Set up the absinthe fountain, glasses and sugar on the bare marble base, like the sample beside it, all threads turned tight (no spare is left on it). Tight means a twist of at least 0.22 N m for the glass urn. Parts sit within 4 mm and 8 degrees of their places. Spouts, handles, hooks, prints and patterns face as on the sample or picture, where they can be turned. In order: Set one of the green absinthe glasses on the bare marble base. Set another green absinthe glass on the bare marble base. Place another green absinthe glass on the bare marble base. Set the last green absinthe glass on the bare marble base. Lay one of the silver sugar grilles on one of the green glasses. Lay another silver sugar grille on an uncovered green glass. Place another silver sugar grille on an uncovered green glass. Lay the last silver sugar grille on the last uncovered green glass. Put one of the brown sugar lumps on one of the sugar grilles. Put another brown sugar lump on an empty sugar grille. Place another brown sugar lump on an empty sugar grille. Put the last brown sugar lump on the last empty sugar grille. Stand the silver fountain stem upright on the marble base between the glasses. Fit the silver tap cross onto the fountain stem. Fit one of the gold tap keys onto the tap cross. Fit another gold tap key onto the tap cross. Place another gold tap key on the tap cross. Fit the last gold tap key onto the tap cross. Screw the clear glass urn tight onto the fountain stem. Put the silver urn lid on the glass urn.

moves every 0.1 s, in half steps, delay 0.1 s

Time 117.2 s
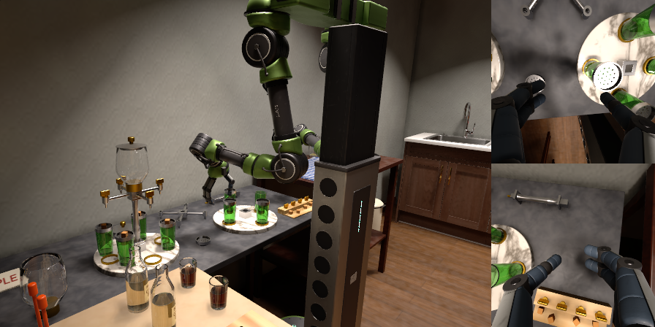C513 R539610667456587524548500588034t500474646i512525647m488525646e599567587 L475613569501599511576492565082t500550645i512451646m488451647e538566514

L458588418487492505500
L471598423487496501500
L474600431487496499500
L474592442490494498500
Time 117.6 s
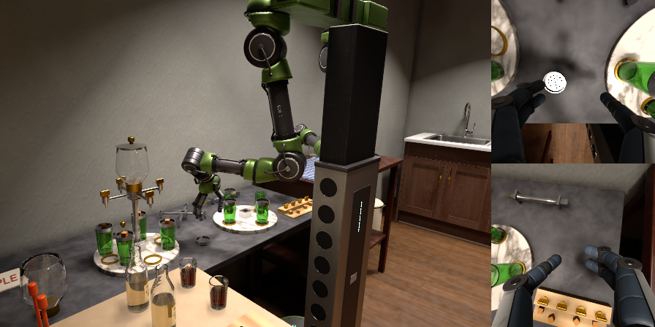C513 R539610667456587524548500588034t500474646i512525647m488525646e599567587 L467627556499600505572497569082t500550645i512451646m488451647e539566519

L476578453492494499500
L480558466494494500500
L486540477
L495522487
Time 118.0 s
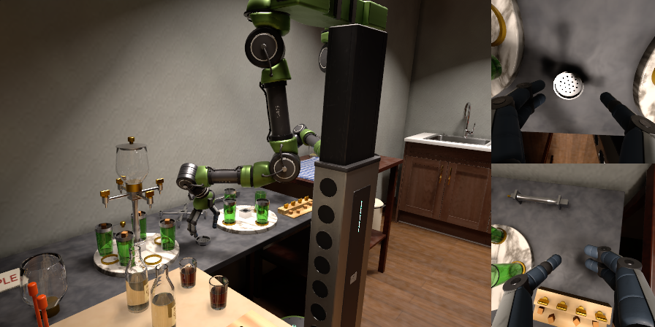C513 R539610667456587524548500588034t500474646i512525647m488525646e599567587 L463639549500600501570499571082t500550645i512451646m488451647e535567523

hold
hold
L501500498
hold
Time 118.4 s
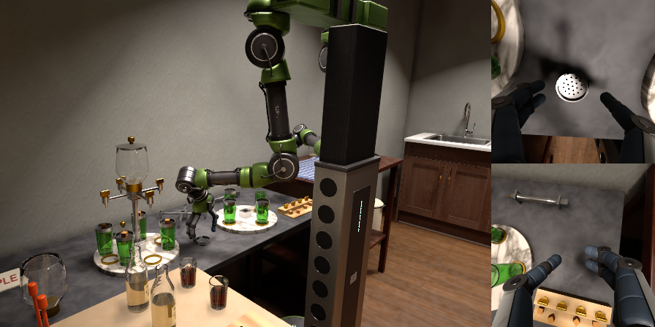C513 R539610667456587524548500588034t500474646i512525647m488525646e599567587 L463641547500600500570500572082t500550645i512451646m488451647e534567523

hold
L500508500t500494500i500505500m500505500
L500516500
L500526500i500505500m500505500
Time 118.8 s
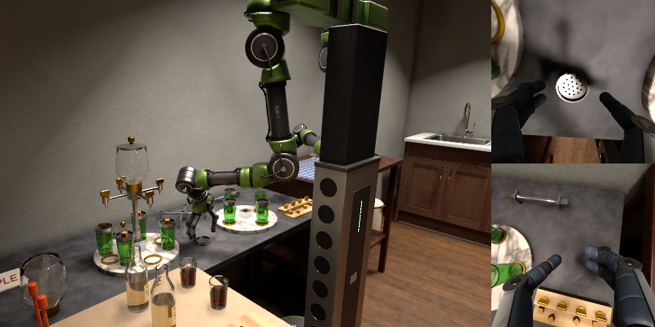C513 R539610667456587524548500588034t500474646i512525647m488525646e599567587 L463642547499600500570500572078t500547645i512453646m488453647e534567523

L500532500t500495500i500505500m500505500
L500530500t500495500i500505500m500505500
L501526498t500495500i500505500m500505500
L501516498t500495500i500505500m500505500
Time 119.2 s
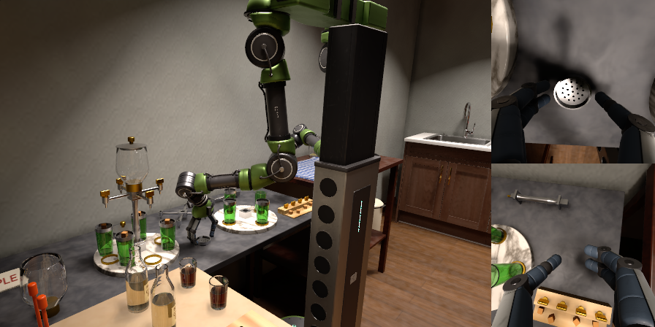C513 R539610667456587524548500588034t500474646i512525647m488525646e599567587 L463647548500600500570500572066t500541645i512458646m488458647e533568523

Lt500495500i500505500m500505500
Lt500495500i500505500m500505500
Lt500495500i500505500m500505500
Lt500495500i500505500m500505500
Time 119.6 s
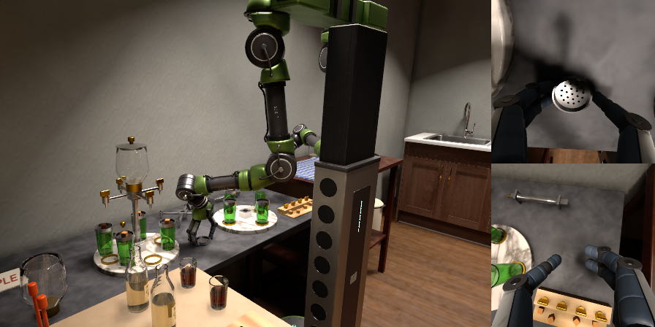C513 R539610667456587524548500588034t500474646i512525647m488525646e599567587 L462648547499600500570500572055t500536645i512464646m488464647e532568523

Lt500499500i500501500m500501500
Lt500496499i500503499m500503499
L502498501t500491498i500506499m500506499
L502492501t500488498i500508499m500509499
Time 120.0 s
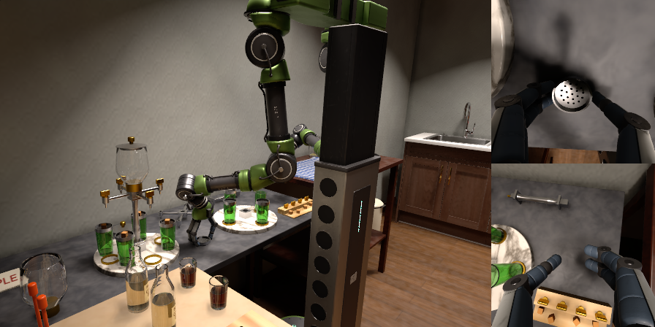C513 R539610667456587524548500588034t500474646i512525647m488525646e599567587 L462648547499600500570500572052t500534645i512465646m488465647e532568523

L502482501i500508499
L502462505i500509499m500510499
L502442512i500510499m500510498
L505418526
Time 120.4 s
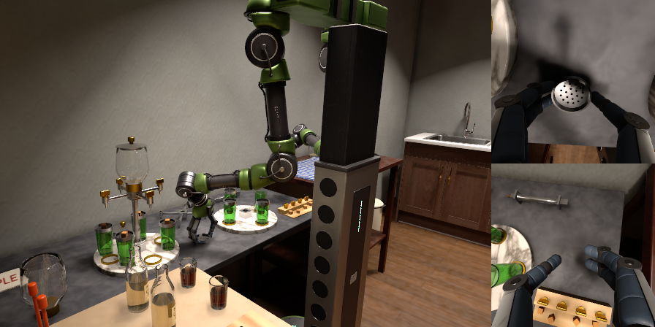C513 R539610667456587524548500588034t500474646i512525647m488525646e599567587 L463646548499600500570500572050t500533645i512465646m488465647e533568523

L507400542
L511394563
L515396584501498498500
L521406602
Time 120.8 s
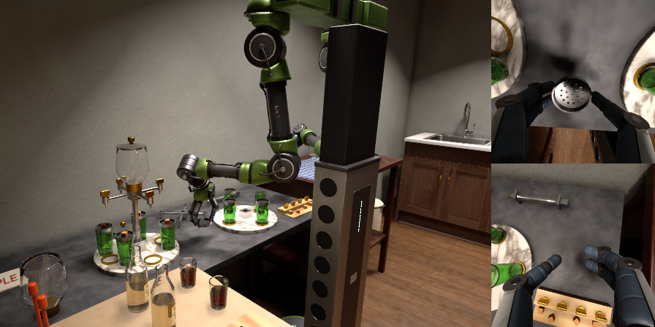C513 R539610667456587524548500588034t500474646i512525647m488525646e599567587 L463632554499600500570500572050t500533645i512466647m488466647e535567521

L524416614
L531430623
L540440627
L550450629
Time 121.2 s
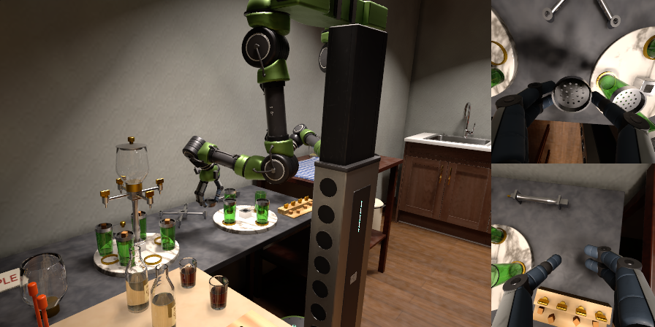C513 R539610667456587524548500588034t500474646i512525647m488525646e599567587 L467617573500600500569500572050t500533645i512466647m488466647e531568518

L562458627
L575466622
L585474618
L598482608
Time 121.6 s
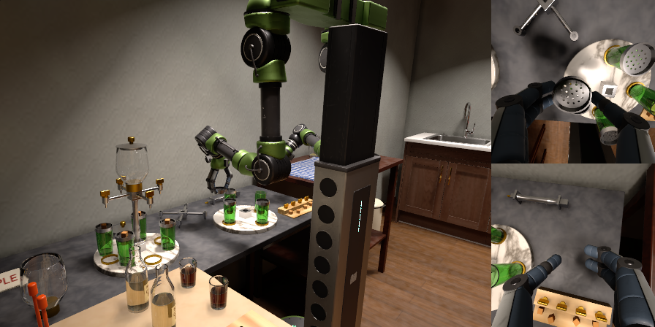C513 R539610667456587524548500588034t500474646i512525647m488525646e599567587 L475611591500600500569500572050t500533645i512466647m488466647e523569518

L608488599
L617496588502498501500
L623504579
L626514572
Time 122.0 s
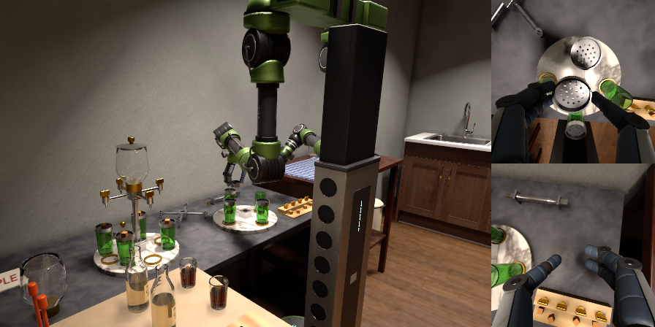C513 R539610667456587524548500588034t500474646i512525647m488525646e599567587 L492608608500600500569501572050t500533645i512466647m488466647e519569520

L624524562
L611534550
L593538541
L567536528
